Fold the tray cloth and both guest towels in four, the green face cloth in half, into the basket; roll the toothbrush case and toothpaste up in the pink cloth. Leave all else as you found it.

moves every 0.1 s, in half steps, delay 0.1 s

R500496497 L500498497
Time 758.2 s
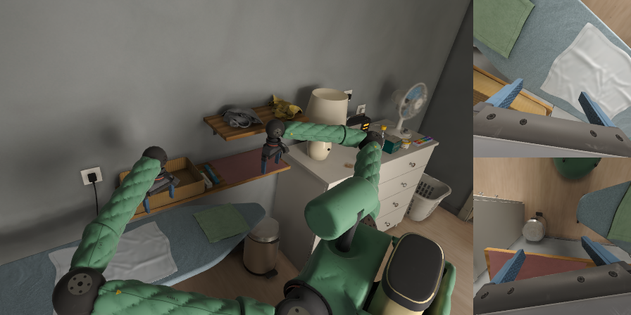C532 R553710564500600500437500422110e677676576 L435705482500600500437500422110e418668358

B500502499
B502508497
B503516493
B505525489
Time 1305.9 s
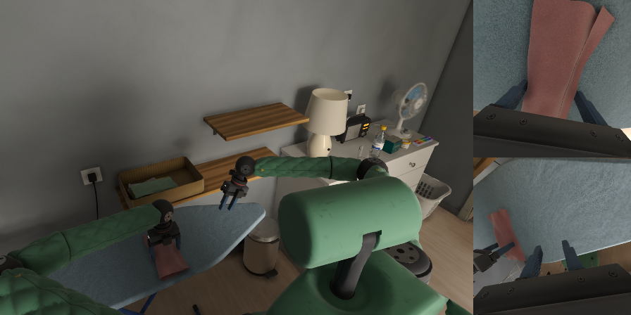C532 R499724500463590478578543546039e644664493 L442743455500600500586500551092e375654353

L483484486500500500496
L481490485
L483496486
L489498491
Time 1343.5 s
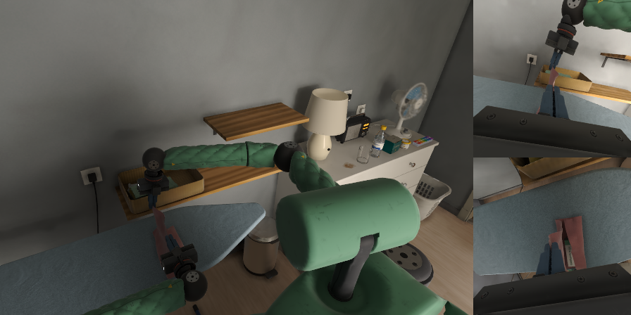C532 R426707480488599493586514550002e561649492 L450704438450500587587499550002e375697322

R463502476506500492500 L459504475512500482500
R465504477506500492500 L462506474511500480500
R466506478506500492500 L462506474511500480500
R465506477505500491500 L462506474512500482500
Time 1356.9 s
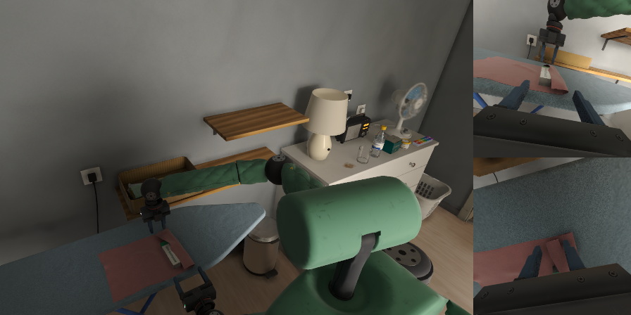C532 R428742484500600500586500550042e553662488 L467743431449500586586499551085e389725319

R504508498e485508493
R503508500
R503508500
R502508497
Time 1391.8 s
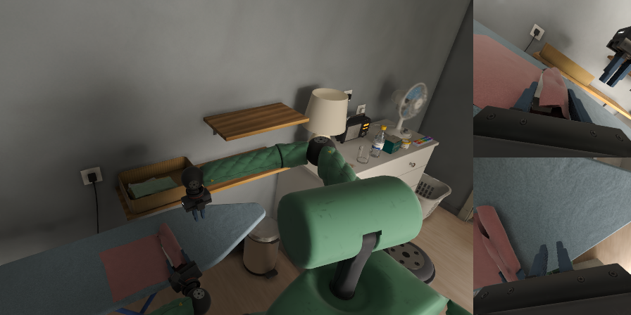C532 R473724484509599505586489550019e592646499 L452741450450501586580462547056e388722319

L497488495516500474500
L497488495516500474500
L497488495516500474500
L495490493516500474500e502504491
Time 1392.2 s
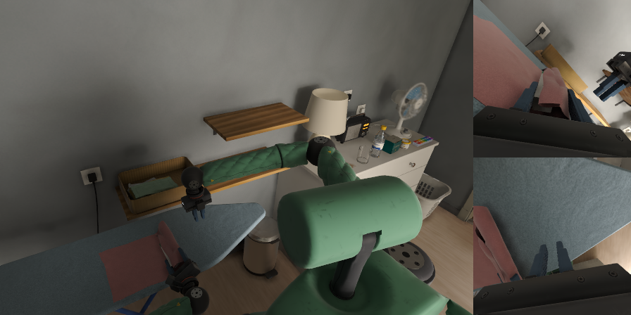C532 R473724484509599505586489550019e592646499 L451739449450501586570442541056e388724315

L494490495517500475500e501502493
L495490496517500475500
L497490495516500474500
L497492495516500474500
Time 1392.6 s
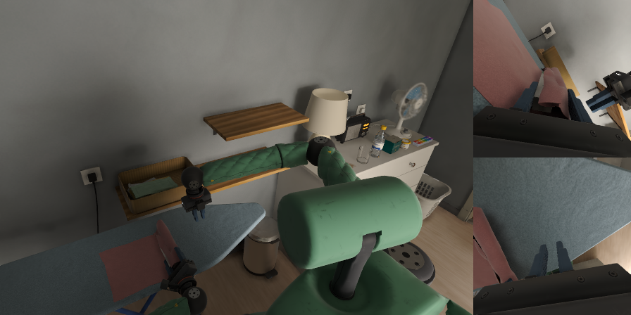C532 R473724484509599505586489550019e592646499 L449737448450500586557425533056e388725312

L497492495516500474500
L495494493516500474500
L495494493516500474500
L494494495516500474500e502504491
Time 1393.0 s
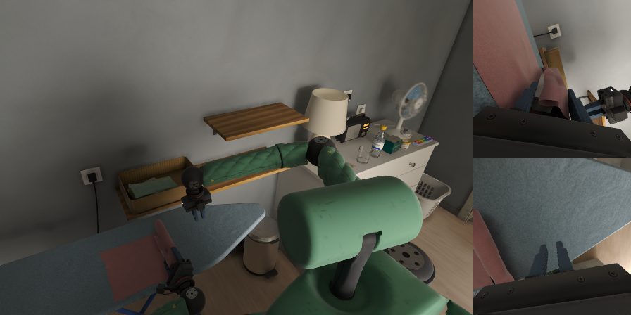C532 R473724484509599505586489550019e592646499 L448736447450501586540412524056e390727308

L494496495516500474500e503504492
L494496495517500475500e505506491
L495496493517500475500
L495498493516500474500
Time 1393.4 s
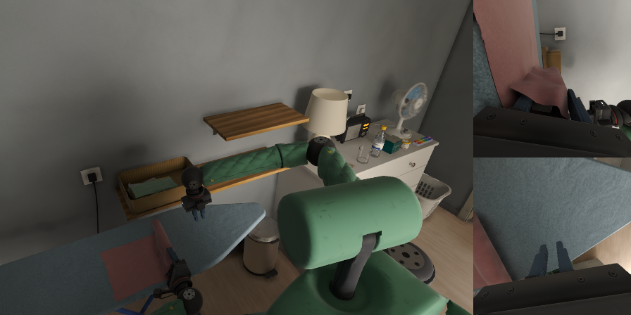C532 R473724484509599505586489550019e592646499 L446736446450500587522403513056e390728305

L497498495516500474500
L495496496516500474500
L495496496516500474500
L497496495517500475500e505506494
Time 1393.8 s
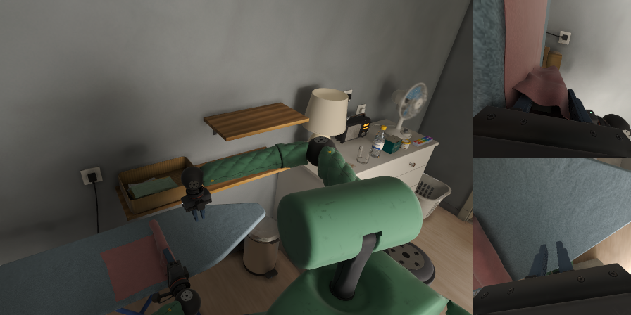C532 R473724484509599505586489550019e592646499 L444736445450501587501400502056e392730301

L495496493517498475500
L495496493516500474500
L497496495516500474500
L495496496516500474500
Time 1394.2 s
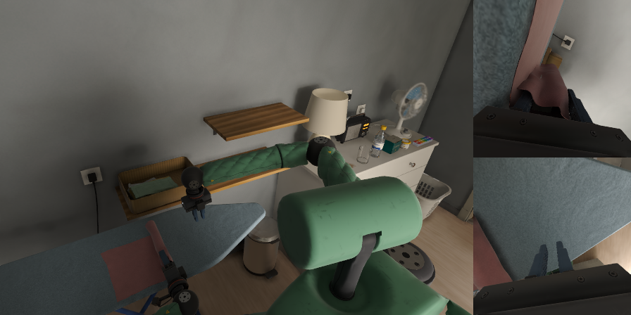C532 R473724484509599505586489550019e592646499 L443736444450500586482402490056e393732298

L495498496516500474500
L494498495516500474500e505504491
L495500493516500474500e505504491
L495500493517500475500e507508491
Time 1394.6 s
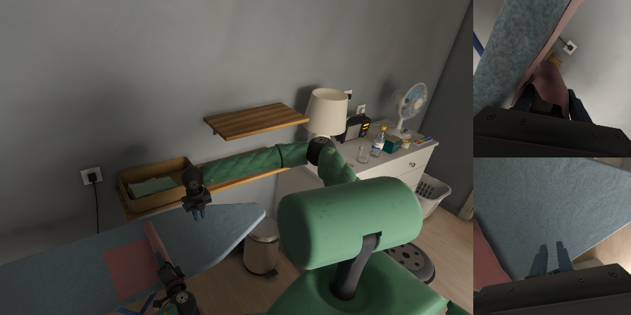C532 R473724484509599505586489550019e592646499 L441736443450501586461411478056e394733294

L495502493517500475500
L495502493516500474500
L494502495516500474500
L497502495516500474500
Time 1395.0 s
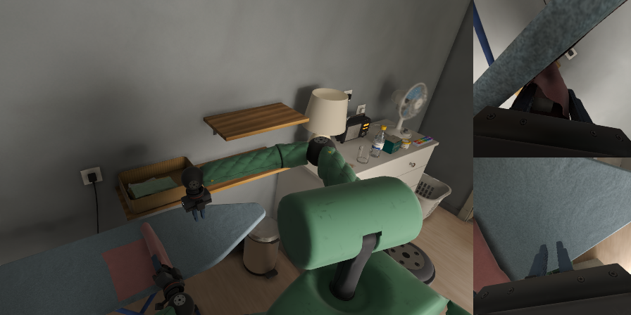C532 R473724484509599505586489550019e592646499 L439737442450500586444424467056e396735290

L497502495516500474500
L497504495516500474500e508508493
L495506496516500474500
L495506496516500474500
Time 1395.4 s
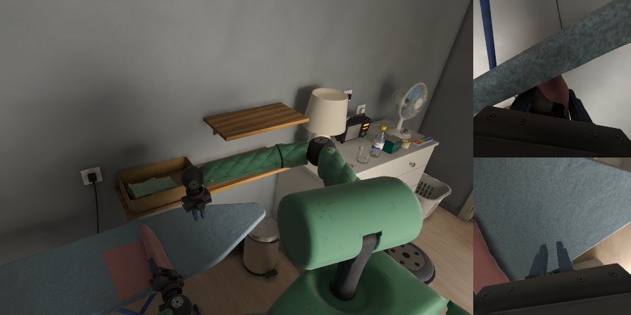C532 R473724484509599505586489550019e592646499 L438739441450500586430441460056e398737287

L497506495516500474500
L497504495516500474500
L498506496516500474500e512510494
L498506496517500475500
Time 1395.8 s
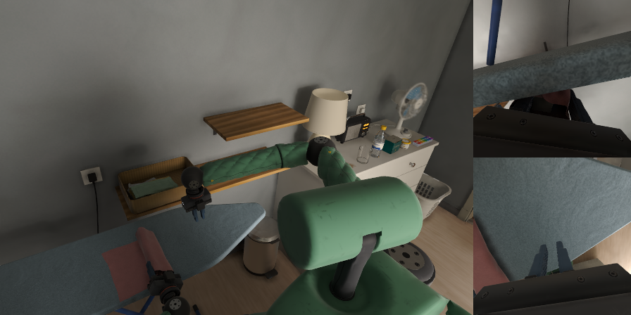C532 R473724484509599505586489550019e592646499 L436740440450501587421459455056e401739284

L498506496517500475500
L498508496516500474500
L497508498514500476500
L498510496514500476500e511512496
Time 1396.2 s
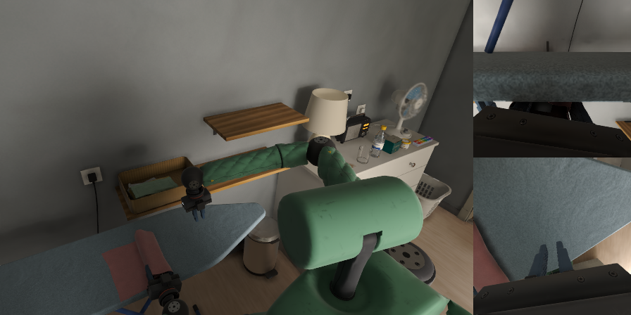C532 R473724484509599505586489550019e592646499 L435743440450500587415483451056e405742280

L500506497513500480500
L500502497510500485500
L501500498
L503498500502500497500
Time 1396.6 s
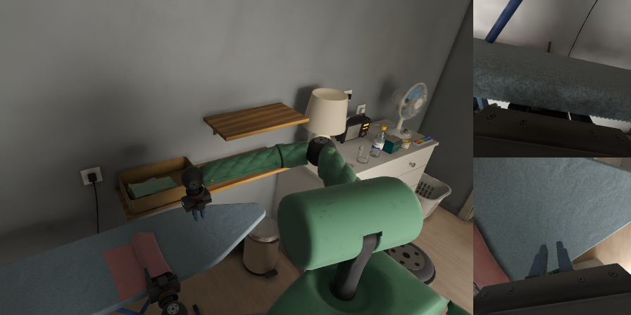C532 R473724484509599505586489550019e592646499 L434744439450500587413498450056e406744279

hold
hold
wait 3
L502496497
hold
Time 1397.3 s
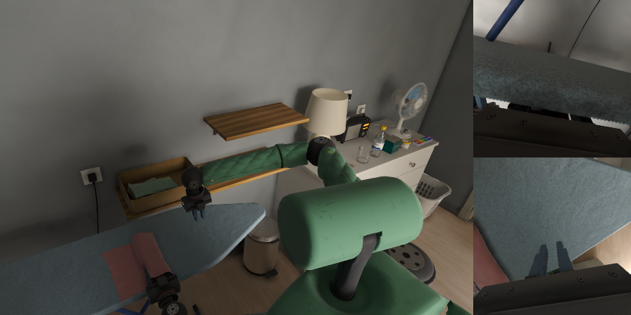C532 R473724484509599505586489550019e591646499 L434745439450500587413500450056e406744279

L503496500
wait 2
L501496498501500498500
L501494498502500497500
L501490498506498489500
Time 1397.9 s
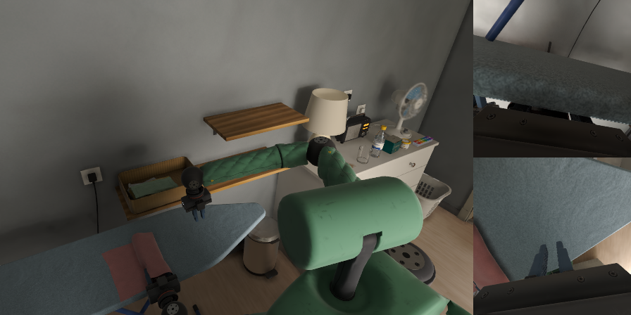C532 R473724484509599505586489550019e592646499 L434744439450500587413501450056e406744278

L500488497512498482500
L500486497516500477500e510508500
L498486496517500475500e507506501
L498486496516500474500
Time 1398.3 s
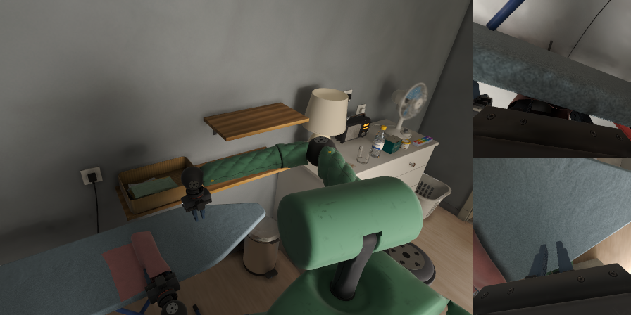C532 R473724484509599505586489550019e592646499 L434742439449500586415518450056e408746277

L497486495516500474500
L495484496516500474500
L498486496516500474500
L498486496517500475500
